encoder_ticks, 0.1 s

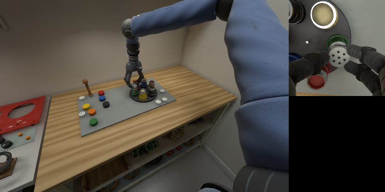R joints 119 29 -121 95 -71 27 49, 807 -166 977, -6 4 -100, -26 96 5, 25, tips 0 -23 175, 15 25 177, -15 24 177. Torso joints 608. Base. Camera 139 -31 1434, 73 -23 -64, -30 -95 0
3399,2375,670,3133,1239,2353,2600,25,0,-23,175,15,25,177,-15,24,177,608,0,0,2048

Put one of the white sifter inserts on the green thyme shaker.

3392,2376,670,3134,1242,2347,2602,11,0,-2,168,15,5,170,-15,8,171,608,0,0,2048
